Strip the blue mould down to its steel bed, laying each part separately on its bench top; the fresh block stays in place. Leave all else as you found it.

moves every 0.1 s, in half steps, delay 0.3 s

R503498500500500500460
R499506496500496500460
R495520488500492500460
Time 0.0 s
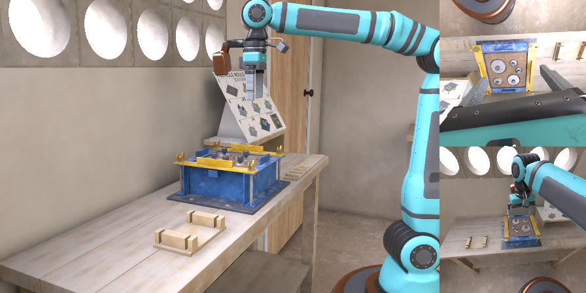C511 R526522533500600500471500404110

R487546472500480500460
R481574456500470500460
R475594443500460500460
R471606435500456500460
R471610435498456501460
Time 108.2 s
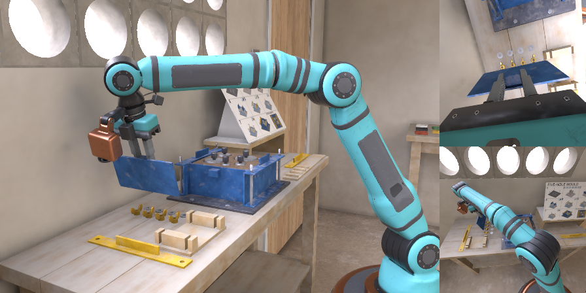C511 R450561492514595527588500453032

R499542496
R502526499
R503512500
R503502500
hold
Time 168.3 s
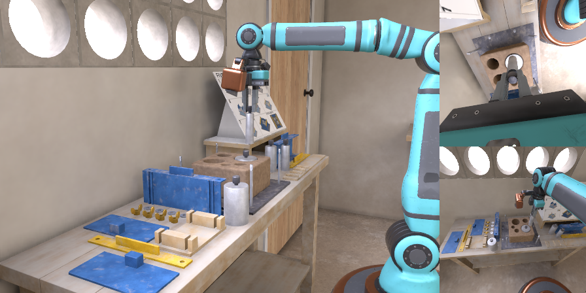C511 R526535565499600500588500453019

R583546597
R581556594
R576568585
R565580576
R548592556
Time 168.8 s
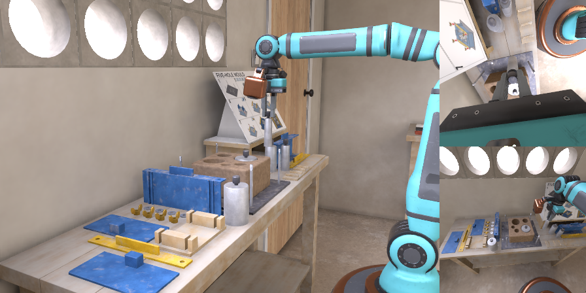C511 R542541585499600499588500453019

R531598534
R515592514
R505572503
R502548499
R502530499
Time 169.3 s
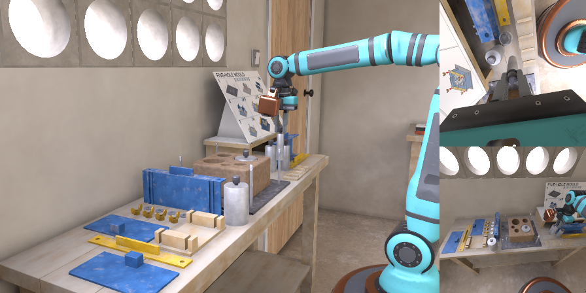C511 R556558601499600500588500453019

R502516499
hold
hold
hold
R502498499500500500515
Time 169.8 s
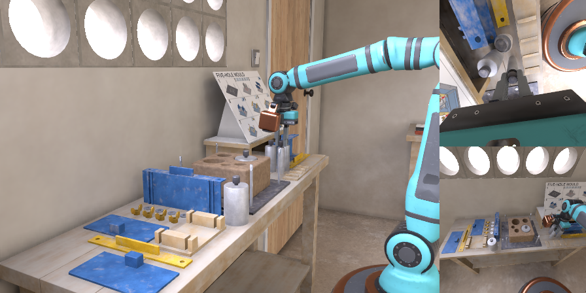C511 R557572603500600500588500453019

hold
hold
hold
R502496499
R502482499
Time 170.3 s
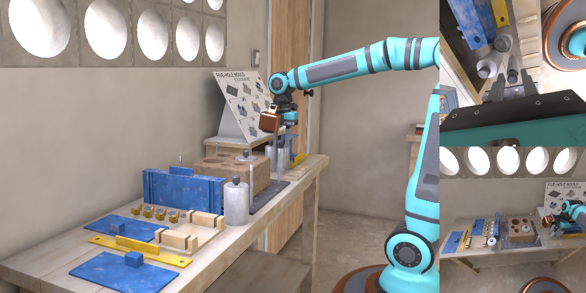C511 R557572603500600500588500453034

R502466499
R498446494
R491434484
R472436461
R451446434
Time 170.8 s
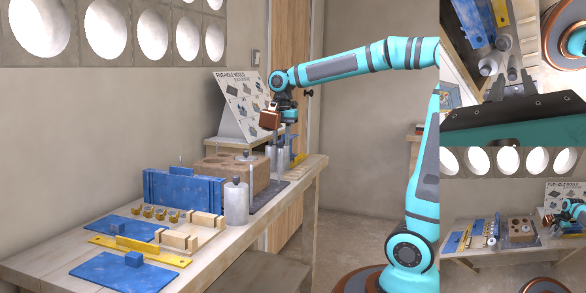C511 R557569603500600500588500453034

R433462413
R424474402
R419484396
R417490394
R416492393
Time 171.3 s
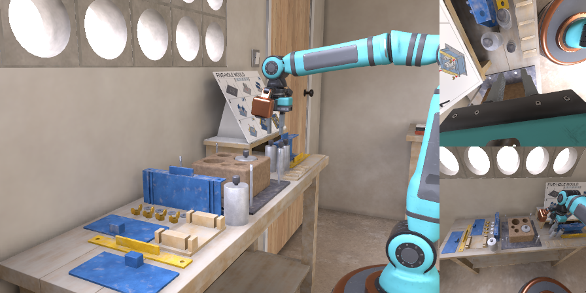C511 R548558591500600500588500453034

R417496394
R420500400
R428506409
R446524431
R465542453
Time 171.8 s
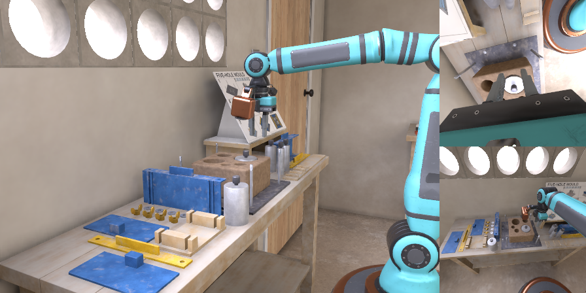C511 R532556571500600501588500453034

R483558477
R495562491
R500552497
R503536500
R503520500
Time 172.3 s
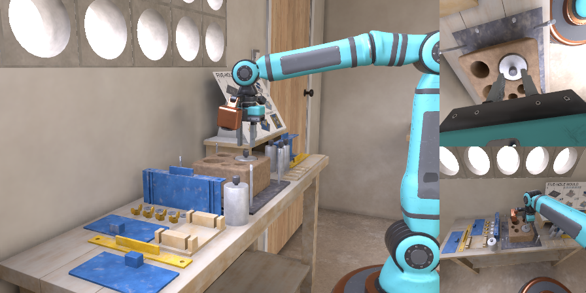C511 R521563557500600500588500453034

hold
hold
hold
hold
R502496499500500500466
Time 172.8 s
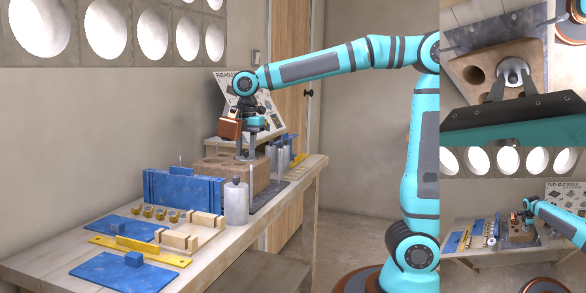C511 R521570557500600500588500453034

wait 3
R501494502
R501490502
R501480502
R503470500
R502450499
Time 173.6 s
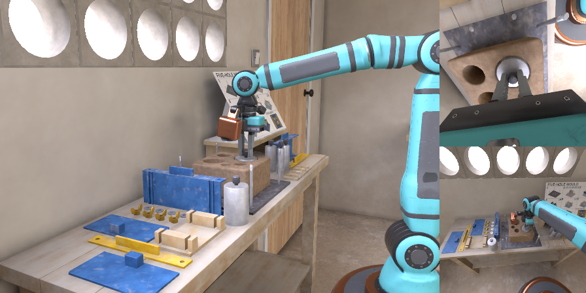C511 R521570557500600500588500453019

R502432499
R502410499
R503402500
R503400500
R500404500
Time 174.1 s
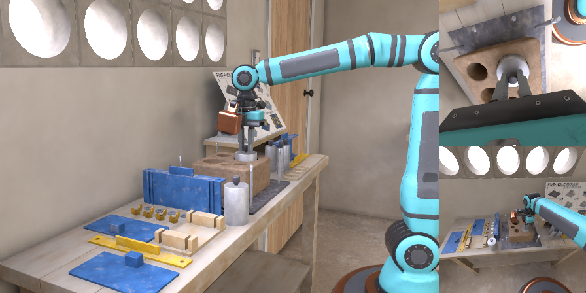C511 R521564557500600500588500453019

R500408500
R501414502
R511430516
R525452539
R543476566
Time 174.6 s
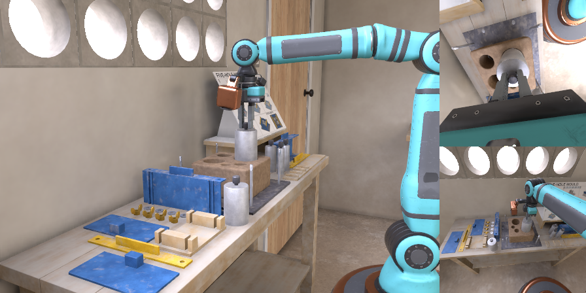C511 R521545557500600500588500453019

R560496588
R569510602
R571522608
R566534607
R560548604
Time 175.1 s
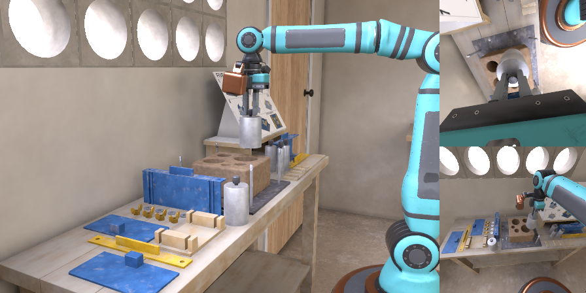C511 R526537566500600500588500453019

R547566592
R530586575
R513598552
R503600531
R499584514
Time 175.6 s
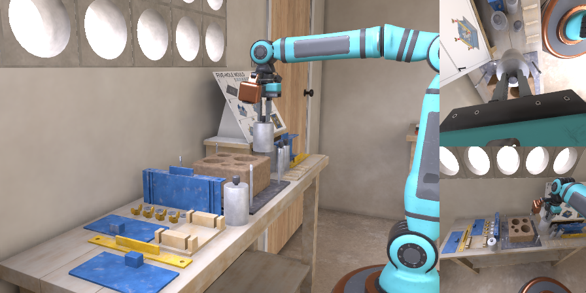C511 R539547589499600500588501453019

R500562503
R500540500
R502522499
R502510499
hold
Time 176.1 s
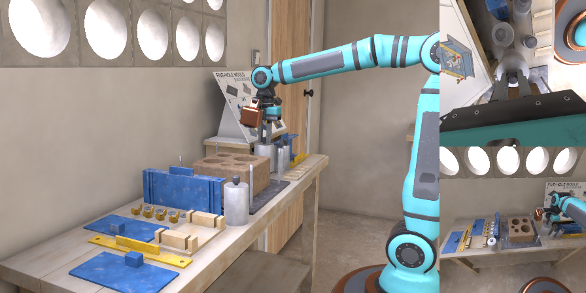C511 R540568597500600500588500453019

hold
hold
R502498499500500500514
hold
hold
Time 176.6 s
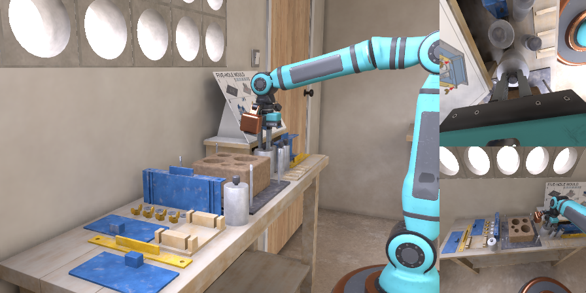C511 R540572597500600500588500453019

hold
R502498499
R502486499
R502468499
R505440496
